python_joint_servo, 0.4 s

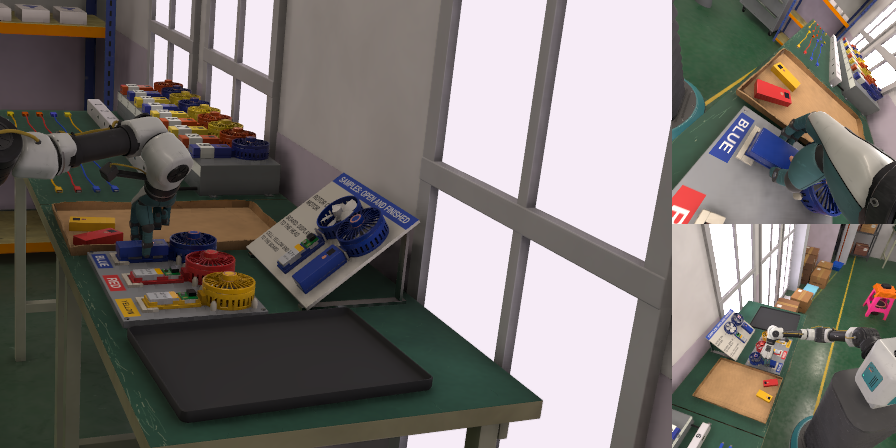R joints 11 48 81 81 -80 -67, 418 -440 41, 0 0 -100, 51 86 0, 37, tips 15 21 124, 23 72 125, 6 72 125, -10 42 57, -22 42 51. Torso joints 454. Base. Camera -831 -1784 645, 78 56 -28, 60 -79 9
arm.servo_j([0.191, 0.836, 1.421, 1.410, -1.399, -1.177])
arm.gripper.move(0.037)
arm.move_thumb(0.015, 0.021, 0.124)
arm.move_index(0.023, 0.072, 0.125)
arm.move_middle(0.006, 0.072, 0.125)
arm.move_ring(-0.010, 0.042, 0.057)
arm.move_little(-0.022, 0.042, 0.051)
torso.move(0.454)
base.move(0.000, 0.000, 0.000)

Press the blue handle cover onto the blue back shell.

arm.servo_j([0.196, 0.826, 1.407, 1.401, -1.399, -1.189])
arm.gripper.move(0.022)
arm.move_thumb(0.018, 0.052, 0.115)
arm.move_index(0.022, 0.056, 0.121)
arm.move_middle(0.006, 0.057, 0.120)
arm.move_little(-0.021, 0.041, 0.052)
